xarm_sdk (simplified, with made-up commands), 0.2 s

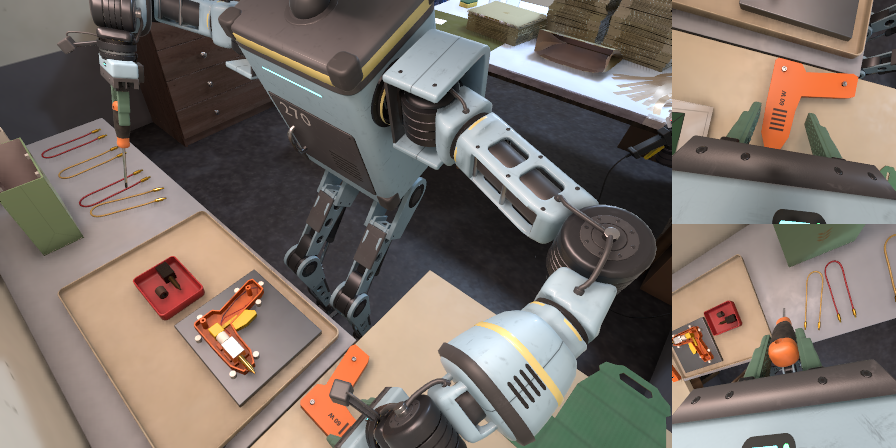R 391 -304 269, 34 7 -94, -13 -98 -12, 32. L 442 435 58, 0 -49 -87, -100 -1 1, 62. Base. Camera 606 555 712, -50 -49 -71, -70 71 1
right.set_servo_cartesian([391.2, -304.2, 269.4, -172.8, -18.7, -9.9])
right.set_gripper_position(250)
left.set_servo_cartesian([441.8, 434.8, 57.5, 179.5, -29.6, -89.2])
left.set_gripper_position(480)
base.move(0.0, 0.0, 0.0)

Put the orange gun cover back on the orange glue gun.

right.set_servo_cartesian([391.2, -304.3, 269.6, -172.7, -18.8, -9.9])
right.set_gripper_position(6)
left.set_servo_cartesian([444.7, 436.2, 43.5, 179.5, -29.5, -89.2])
base.move(-0.1, -0.1, 0.0)
